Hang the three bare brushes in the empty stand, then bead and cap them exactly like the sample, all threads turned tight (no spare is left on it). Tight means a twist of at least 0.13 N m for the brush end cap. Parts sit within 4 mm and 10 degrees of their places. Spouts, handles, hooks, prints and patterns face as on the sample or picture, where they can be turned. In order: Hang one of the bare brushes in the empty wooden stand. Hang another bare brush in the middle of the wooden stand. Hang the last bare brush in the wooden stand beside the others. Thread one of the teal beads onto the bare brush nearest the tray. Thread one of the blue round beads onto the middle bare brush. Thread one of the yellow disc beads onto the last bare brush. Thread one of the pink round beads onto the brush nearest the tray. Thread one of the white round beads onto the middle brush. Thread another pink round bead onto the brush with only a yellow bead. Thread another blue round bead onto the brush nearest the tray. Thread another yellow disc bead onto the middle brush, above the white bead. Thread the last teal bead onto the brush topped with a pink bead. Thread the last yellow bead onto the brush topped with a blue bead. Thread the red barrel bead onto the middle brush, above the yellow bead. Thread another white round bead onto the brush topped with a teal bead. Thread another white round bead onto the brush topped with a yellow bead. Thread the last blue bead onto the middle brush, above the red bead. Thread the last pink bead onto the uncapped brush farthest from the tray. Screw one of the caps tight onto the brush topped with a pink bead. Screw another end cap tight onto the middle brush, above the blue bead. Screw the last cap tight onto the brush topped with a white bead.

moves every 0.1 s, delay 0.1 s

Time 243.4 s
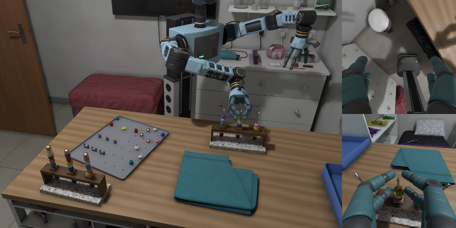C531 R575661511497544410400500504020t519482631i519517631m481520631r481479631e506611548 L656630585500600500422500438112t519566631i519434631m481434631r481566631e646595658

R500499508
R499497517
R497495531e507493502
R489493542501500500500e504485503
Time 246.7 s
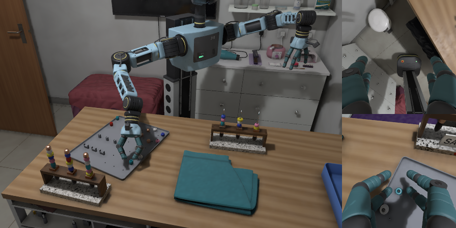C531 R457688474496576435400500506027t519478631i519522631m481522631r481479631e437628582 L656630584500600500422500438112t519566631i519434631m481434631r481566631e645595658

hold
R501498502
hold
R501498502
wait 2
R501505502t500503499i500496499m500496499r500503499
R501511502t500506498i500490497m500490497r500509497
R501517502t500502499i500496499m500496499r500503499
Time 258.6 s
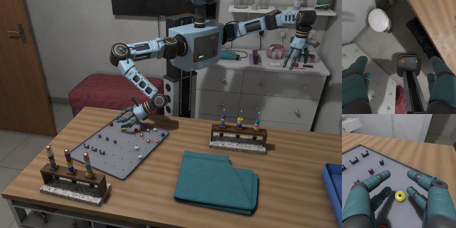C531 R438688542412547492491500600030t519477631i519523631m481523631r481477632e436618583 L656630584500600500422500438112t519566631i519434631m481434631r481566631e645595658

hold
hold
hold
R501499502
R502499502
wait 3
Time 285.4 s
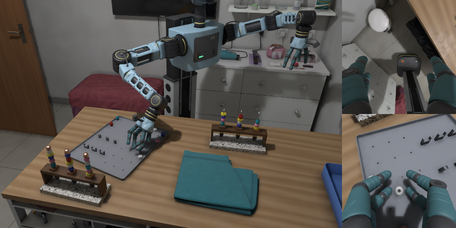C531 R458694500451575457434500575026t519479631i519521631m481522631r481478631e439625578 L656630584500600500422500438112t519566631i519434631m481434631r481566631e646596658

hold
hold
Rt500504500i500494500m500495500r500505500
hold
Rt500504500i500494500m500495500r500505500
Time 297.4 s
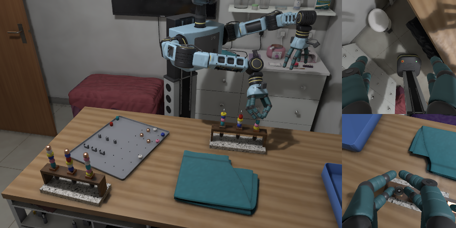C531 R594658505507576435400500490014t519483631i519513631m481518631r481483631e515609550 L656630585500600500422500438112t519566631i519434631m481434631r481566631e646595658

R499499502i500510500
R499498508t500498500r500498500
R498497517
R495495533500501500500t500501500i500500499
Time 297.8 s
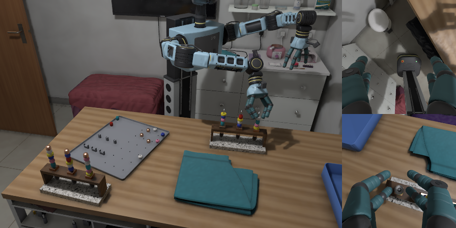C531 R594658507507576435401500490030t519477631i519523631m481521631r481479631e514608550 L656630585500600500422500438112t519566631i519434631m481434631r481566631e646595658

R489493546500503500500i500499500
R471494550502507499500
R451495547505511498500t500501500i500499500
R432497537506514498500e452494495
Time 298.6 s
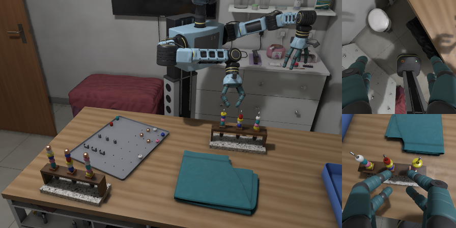C531 R566657527498580440401504510027t519479631i519522631m481522631r481479631e495606548 L656630585500600500422500438112t519566631i519434631m481434631r481566631e646595658

R411513514506518499500
R411518512506518500500
R412522510505518500500
R413526509505518501500
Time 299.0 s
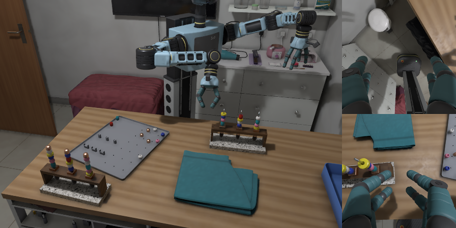C531 R535662531488584447405505530027t519479631i519522631m481522631r481479631e465613555 L656630585500600500422500438112t519566631i519434631m481434631r481566631e646595658

R413528508504518501500
R413529508504518501500
R413529508503518501500
R414529508503518502500e449526570
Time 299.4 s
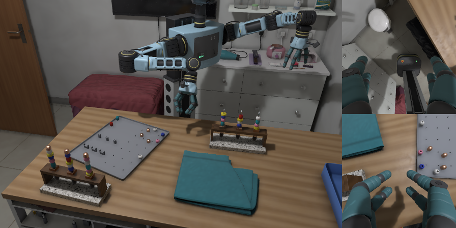C531 R508671533479586454412503547027t519479631i519522631m481522631r481479631e444622571 L656630584500600500422500438112t519566631i519434631m481434631r481566631e646595658

R415529508502518502500
R424533508502516502500
R435537508502514502500
R454535506
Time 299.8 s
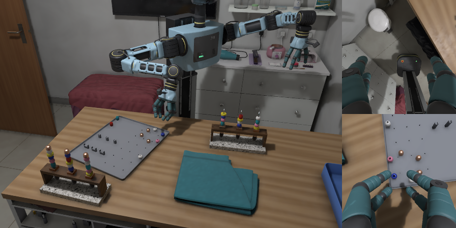C531 R484681535470587460421501562027t519479631i519522631m481522631r481479631e433627592 L656630585500600500422500438112t519566631i519434631m481434631r481566631e646595658

R472529504500506502500
R487519503
hold
hold
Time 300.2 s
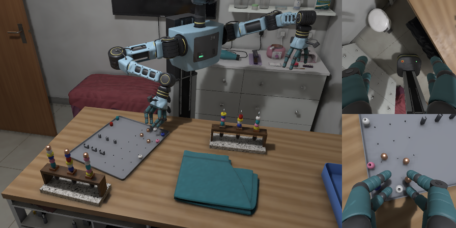C531 R477688536467586462424500566027t519479631i519522631m481522631r481479631e431627597 L656630584500600500422500438112t519566631i519434631m481434631r481566631e646595658

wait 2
R500499501
hold
R501499501
R502499501
hold
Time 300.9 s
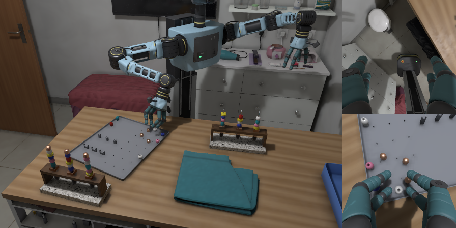C531 R477689536467586462425500566027t519479631i519522631m481522631r481479631e431627596 L656630584500600500422500438112t519566631i519434631m481434631r481566631e646595658

hold
hold
hold
R500505502e500502499
R500511502e500502498
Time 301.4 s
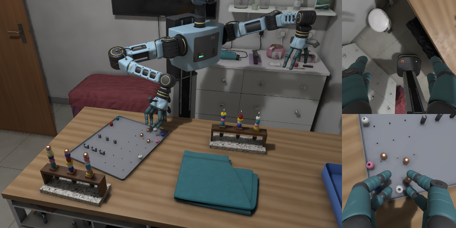C531 R477689536467586462425500566027t519479631i519522631m481522631r481479631e431627596 L656630584500600500422500438112t519566631i519434631m481434631r481566631e646595658

R501517502e501502495
R501518502
R501513502
R500507502
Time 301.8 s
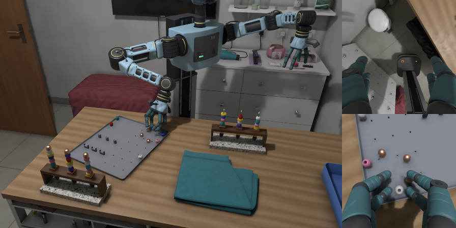C531 R477694536467586462425500566027t519479631i519522631m481522631r481479631e432627595 L656630584500600500422500438112t519566631i519434631m481434631r481566631e646595658

hold
hold
hold
Rt500505500i500495500m500495500r500505500
hold
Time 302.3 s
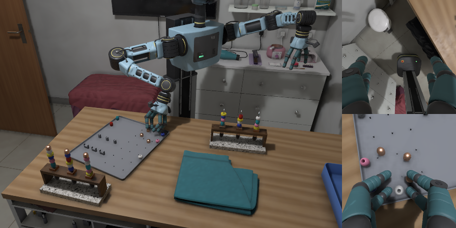C531 R477695536467586462425500566027t519479631i519522631m481521631r481479631e432627594 L656630585500600500422500438112t519566631i519434631m481434631r481566631e646595658

Rt500505500i500495500m500495500r500505500
Rt500505500i500495500m500495500r500505500
R500499501t500505500i500495500m500495500r500505500
Rt500505500i500495500m500499500r500500499
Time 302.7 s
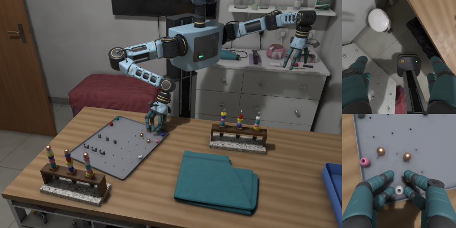C531 R477695536467586462425500566014t519486631i519516631m481517632r481484631e432627594 L656630584500600500422500438112t519566631i519434631m481434631r481566631e646595658

Rt500505500i500495500m500500499r500500499
Rt500505500i500495500m500500499
Rt500505500i500495500
R500498501t500505500i500495500
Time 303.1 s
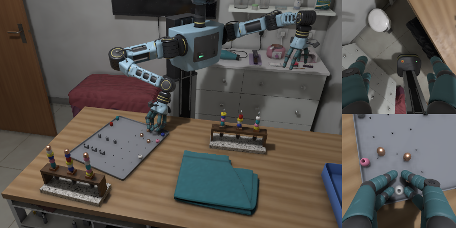C531 R477695536467586462425500566002t519492631i519510631m481517631r481483631e432627594 L656630584500600500422500438112t519566631i519434631m481434631r481566631e646595658

R500491501i500495500r500500501
R502483501500499499500t500503499i500496498m500494499r500505499
R512472497500498499500t500502498m500494498
R526464493501495499500r500505498
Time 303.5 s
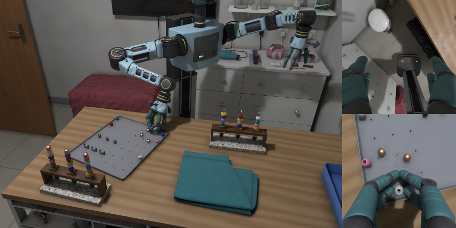C531 R478692536467587462424500565000t519494632i519507631m481516631r481483631e432627595 L656630584500600500422500438112t519566631i519434631m481434631r481566631e646595658

R544458487501492500500
R559455483501489500500
R569453480501487500500
R574451479500486500500
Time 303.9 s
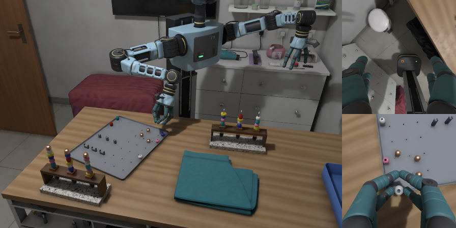C531 R491680532471587460419500559000t519494631i519507631m481515631r481484631e438625580 L656630584500600500422500438112t519566631i519434631m481434631r481566631e646595658

R576450479500485499500
R577450479500485499500
R577450479500485499500e557468452
R577451479500485499500e562465459
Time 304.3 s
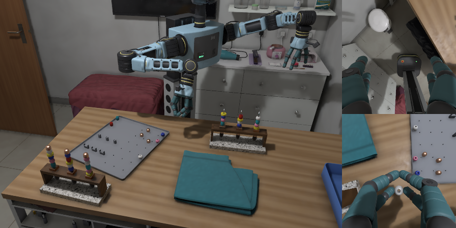C531 R512666525477587457412499547000t519494631i519507631m481515631r481484631e450619565 L656630584500600500422500438112t519566631i519434631m481434631r481566631e646595658

R576450478499485500500
R575453478498485500500
R572463479498486500500
R567476481498487499500
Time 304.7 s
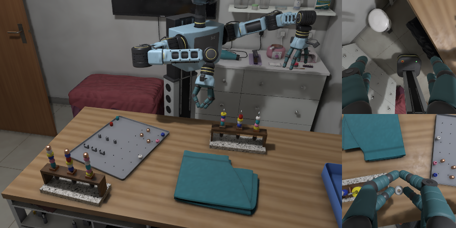C531 R536651518483587455406499533000t519494631i519507631m481515631r481484631e469608553 L656630584500600500422500438112t519566631i519434631m481434631r481566631e646595658

R553489485498489499500
R539499489498492499500
R522502494
hold
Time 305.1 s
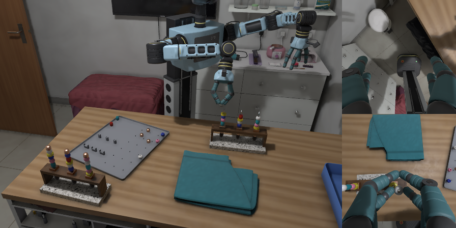C531 R556646512489587452402499520000t519494631i519507631m481515631r481484631e486604549 L656630585500600500422500438112t519566631i519434631m481434631r481566631e646595658

hold
hold
hold
hold
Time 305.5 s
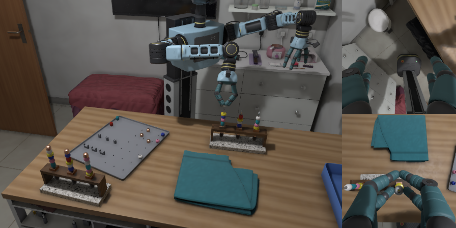C531 R557646512490587451402500519000t519494631i519507631m481515631r481484631e487604549 L656630585500600500422500438112t519566631i519434631m481434631r481566631e646595658

hold
R499500501
hold
R499500501
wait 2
R499503501
R499508501
R499513501
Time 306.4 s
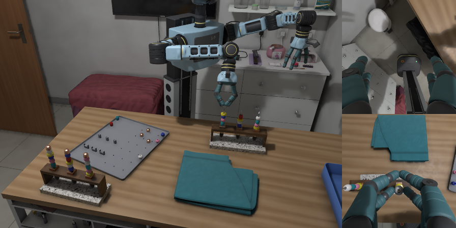C531 R557647512490586451402500519000t519494631i519507631m481515631r481484631e486604549 L656630585500600500422500438112t519566631i519434631m481434631r481566631e646595658

R499516501
R500517502
R500517502
R499512502
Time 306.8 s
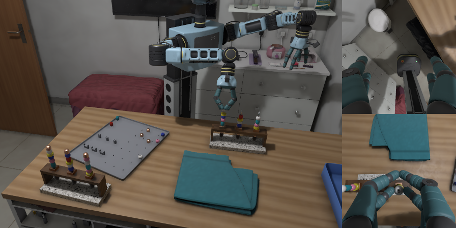C531 R557653512490586451402500519000t519494631i519507631m481515631r481484631e486606549 L656630585500600500422500438112t519566631i519434631m481434631r481566631e646595658

R499507501
hold
hold
hold
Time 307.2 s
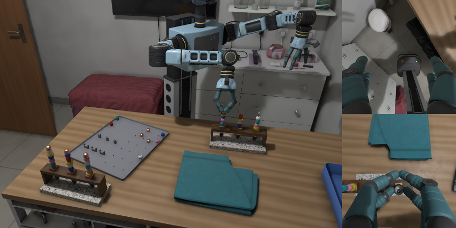C531 R557655512490586451402500519000t519494631i519507631m481515631r481484631e486607549 L656630585500600500422500438112t519566631i519434631m481434631r481566631e646595658

hold
Rt500501499i500498499m500497499r500504499
Rt500494500i500505500m500501500r500500499
Rt500487500i500512500m500505500r500496500
Rt500486500i500513500m500506500r500495500
hold
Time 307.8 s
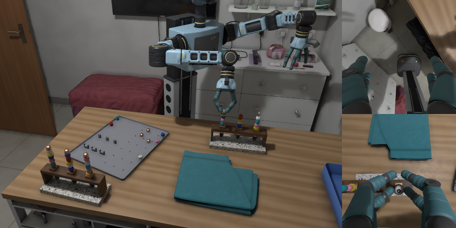C531 R557655512490586451402500519017t519483631i519516631m481519631r481481631e486607549 L656630585500600500422500438112t519566631i519434631m481434631r481566631e646595658

R500499502t500495500
R501498508m500501500
R503497516500499500500
R506494531e505493501
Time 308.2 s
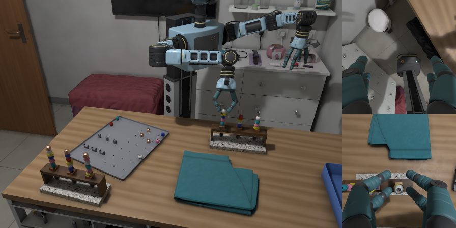C531 R557655512490586451402500519026t519478631i519521631m481522631r481478631e486607549 L656630584500600500422500438112t519566631i519434631m481434631r481566631e646595658

R507493543501496500500
R502496546503489500500
R492502540505480499500
R474510522506473499500
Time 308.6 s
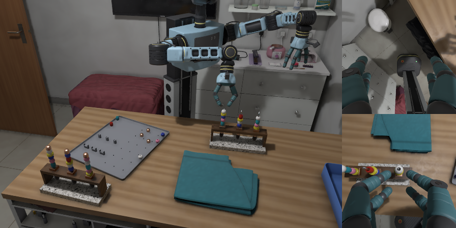C531 R558653526495587452400500510026t519478631i519521631m481522631r481478631e484605549 L656630585500600500422500438112t519566631i519434631m481434631r481566631e646595658

R457517504506469498500
R445522491505467497500
R439524485504466497500
R437524485501465496500
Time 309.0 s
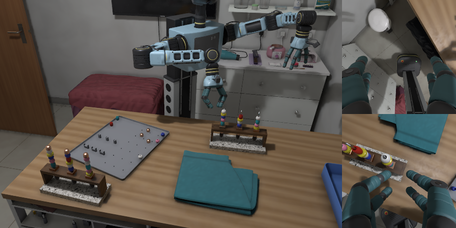C531 R544660525513590458403503476027t519478631i519521631m481522631r481478631e461614557 L656630584500600500422500438112t519566631i519434631m481434631r481566631e646595658

R436524487499465495500
R435525492497466495500
R434525496495466494500e450530572
R434525502493466494500
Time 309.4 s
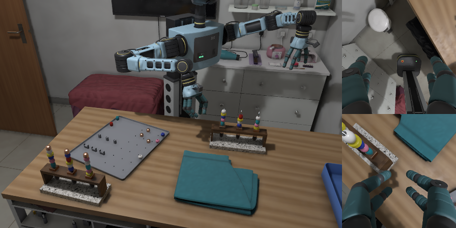C531 R525668522533588466419507442027t519478631i519521631m481522631r481478631e440624577 L656630585500600500422500438112t519566631i519434631m481434631r481566631e646595658

R435525506492466493500
R435526510490466492500
R436527513489467492500e487524562
R442531513488470492500e494524551
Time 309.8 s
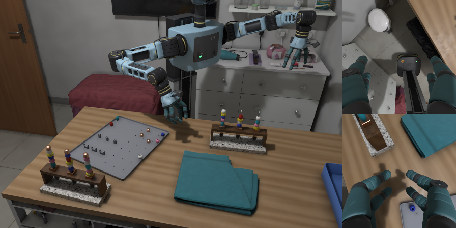C531 R505676524551582474446507416027t519478631i519521631m481522631r481478631e431632600 L656630585500600500422500438112t519566631i519434631m481434631r481566631e646595658

R451534511489475493500e499523537
R467533509492482495500
R481528505495489497500
R492518503
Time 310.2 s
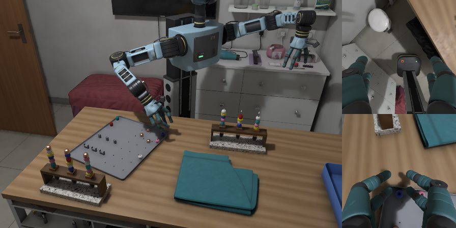C531 R493685526561576478465502406027t519478631i519521631m481522631r481478631e431637609 L656630585500600500422500438112t519566631i519434631m481434631r481566631e646595658

R497509502
hold
hold
hold
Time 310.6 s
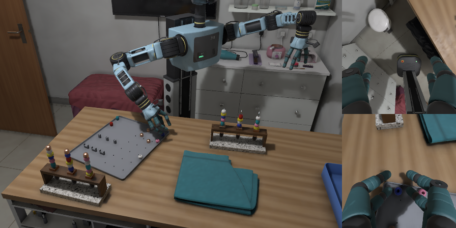C531 R491688527563575479468501405027t519478631i519521631m481522631r481478631e431638610 L656630584500600500422500438112t519566631i519434631m481434631r481566631e646595658

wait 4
R501498501
hold
hold
hold
R500506503499500500500
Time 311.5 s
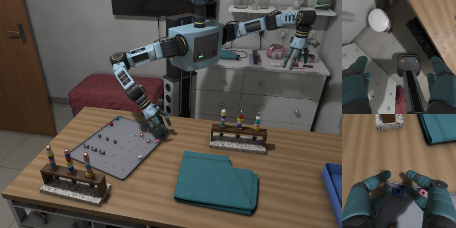C531 R492688526562575479468501405027t519478631i519521631m481522631r481478631e431638609 L656630584500600500422500438112t519566631i519434631m481434631r481566631e646595658

R500512504
R500517504
R500518503
R500513502
